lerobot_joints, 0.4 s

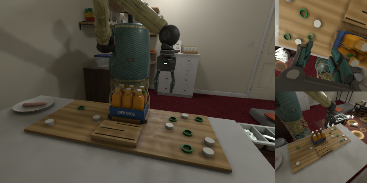R joints 128 -3 42 88 -38 -55 73, 739 151 180, -1 0 -100, -29 -96 1, 56. Torso joints 558. Camera 1374 -22 373, -95 7 -32, 7 100 3
{"j1.pos": 128.3, "j2.pos": -2.6, "j3.pos": 42.5, "j4.pos": 88.3, "j5.pos": -38.4, "j6.pos": -55.0, "j7.pos": 72.8, "grip.pos": 50, "t1.pos": 558.4}

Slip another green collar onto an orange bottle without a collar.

{"j1.pos": 120.8, "j2.pos": -8.7, "j3.pos": 40.8, "j4.pos": 81.6, "j5.pos": -39.6, "j6.pos": -51.5, "j7.pos": 74.2, "grip.pos": 50, "t1.pos": 558.1}
